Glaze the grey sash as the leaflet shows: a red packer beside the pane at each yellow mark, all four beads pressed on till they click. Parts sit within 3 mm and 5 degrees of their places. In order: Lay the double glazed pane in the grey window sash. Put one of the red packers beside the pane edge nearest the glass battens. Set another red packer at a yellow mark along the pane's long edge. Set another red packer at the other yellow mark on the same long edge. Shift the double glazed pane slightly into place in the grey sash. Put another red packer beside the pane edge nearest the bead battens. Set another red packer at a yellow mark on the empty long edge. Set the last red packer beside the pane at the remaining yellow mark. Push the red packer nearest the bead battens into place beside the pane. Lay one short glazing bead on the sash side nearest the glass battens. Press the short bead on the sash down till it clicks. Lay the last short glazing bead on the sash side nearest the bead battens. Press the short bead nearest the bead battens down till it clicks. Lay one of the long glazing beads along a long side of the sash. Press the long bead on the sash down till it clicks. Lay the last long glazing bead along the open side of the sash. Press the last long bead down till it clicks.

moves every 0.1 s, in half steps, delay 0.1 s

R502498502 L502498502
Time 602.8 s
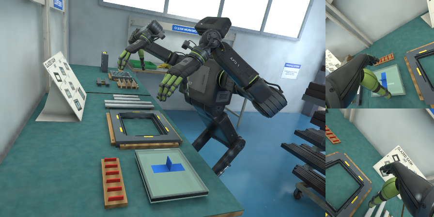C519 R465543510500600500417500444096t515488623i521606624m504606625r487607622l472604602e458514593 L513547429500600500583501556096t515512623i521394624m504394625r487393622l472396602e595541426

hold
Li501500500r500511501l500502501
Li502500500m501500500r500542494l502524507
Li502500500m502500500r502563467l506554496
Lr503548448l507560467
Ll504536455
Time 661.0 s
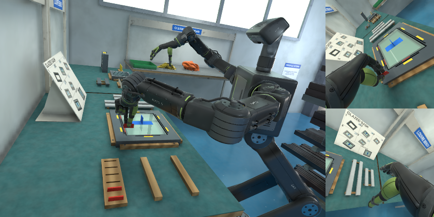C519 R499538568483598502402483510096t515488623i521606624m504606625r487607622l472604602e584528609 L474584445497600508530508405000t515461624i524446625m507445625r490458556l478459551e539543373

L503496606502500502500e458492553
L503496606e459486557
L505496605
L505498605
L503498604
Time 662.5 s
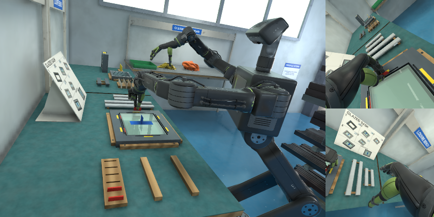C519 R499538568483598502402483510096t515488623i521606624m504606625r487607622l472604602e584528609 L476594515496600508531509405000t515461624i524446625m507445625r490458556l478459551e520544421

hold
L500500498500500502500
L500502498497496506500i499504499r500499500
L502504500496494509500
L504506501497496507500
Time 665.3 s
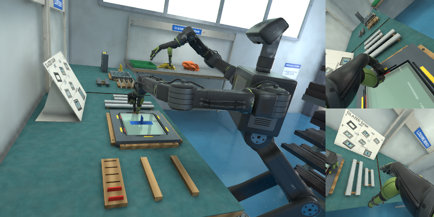C519 R499538568483599502402483510096t515488623i521606624m504606625r487607622l472604602e584528609 L475599515495600506533508406012t515467624i524439626m507439625r490458557l478459551e520546422

L501474492r500501503l500500504
L503464474i500501499r500500502l500500502
L504460448r500500502l500500502e503476454
L501468419502500498500e509482428
L503478399r500500502
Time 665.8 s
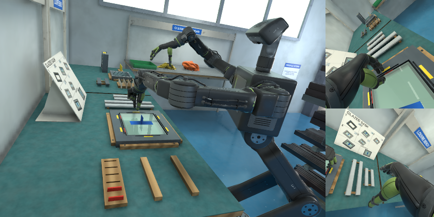C519 R499538568483599501402483510096t515488623i521606624m504606625r487607622l472604602e584528609 L475591507495600506533508406014t515468624i524439625m507439625r490460563l478460557e521541411

L504488393r500500502l500500502
L502496391r500500502
L502500392500502498500l501500501e531506422
L504498391e537504423
L504498391e540506428
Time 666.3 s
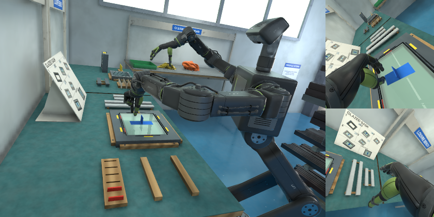C519 R499538568483599502402483510096t515488623i521606624m504606625r487607622l472604602e584528609 L475589478496600508533509406014t515468624i524439625m507439625r490460566l479460559e529542387

L502498392e540508436
L502500392e544508439
L502500392500502500500e542508447
L502498392e541506453
L502496391e543500455
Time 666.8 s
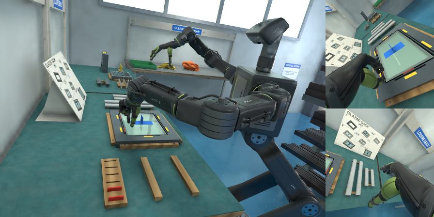C519 R499537568483598502402483510096t515488623i521606624m504606625r487607622l472604602e584528609 L476589448496600508532509406014t515468624i524439625m507439625r490460566l479460559e542544371

L504500393498502498500
L504498393
L502498392
L502498392
L504498393
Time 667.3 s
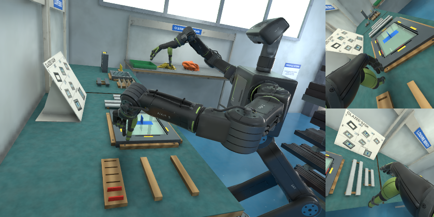C519 R499538568483598502402483510096t515488623i521606624m504606625r487607622l472604602e584528609 L476589418496600508531508405014t515468624i524439625m507439625r490460566l479460559e552545361

L503498395e519496485
L502500392500500498500e514492490
L501504394
L503518399500502500500
L503532405
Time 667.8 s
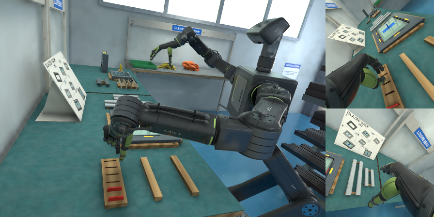C519 R499538568483598502402483510096t515488623i521606624m504606625r487607622l472604602e584528609 L476590391497600508531509405014t515468624i524439625m507439625r490460566l479460559e556545359

L502544423
L502548445
L504540470
L503528493
L502516500
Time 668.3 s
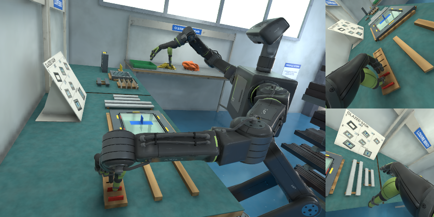C519 R499538568483599502402483510096t515488623i521606624m504606625r487607622l472604602e584528609 L476602373497600509530509405014t515468624i524439625m507439625r490460566l479460559e553550361

L502510502
hold
hold
hold
hold
L502498500
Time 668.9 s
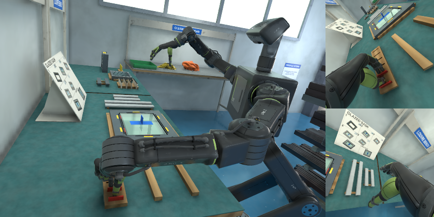C519 R499538568483599502402483510096t515488623i521606624m504606625r487607622l472604602e584528609 L476604373497600508530509405014t515468624i524439625m507439625r490460566l479460559e553550361

hold
hold
Li500500501
L502498502
L501498504
Lt499500501
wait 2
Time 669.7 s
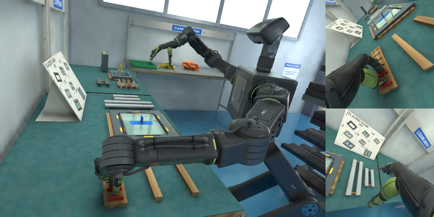C519 R499538568483598502402483510096t515488623i521606624m504606625r487607622l472604602e584528609 L476604373497600508531509405014t515468625i524439626m507439625r490460566l479460559e553550361

hold
Lt500493500i500506500m500505501
Lt500493499m500505500
Lt500492499i499507499m500505500
Lt500494499i499507499m500506499
Lt500500499i500501500m500505500
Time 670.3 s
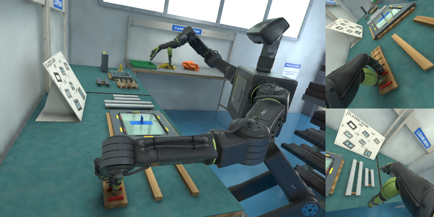C519 R499538568483599502402483510096t515488623i521606624m504606625r487607622l472604602e584528609 L476604373497600508530509405002t515461625i524445626m507444625r490460566l479460559e553550361

L502494500t500497499i500502499m500501499
L502488500t501492497i499503498m499502498r500500499l500500499
L502482500t501488497i499505498m499503498r500500497l500500497
L504478503500498500500t501490497
L509464518500488500500r500500497l501500498
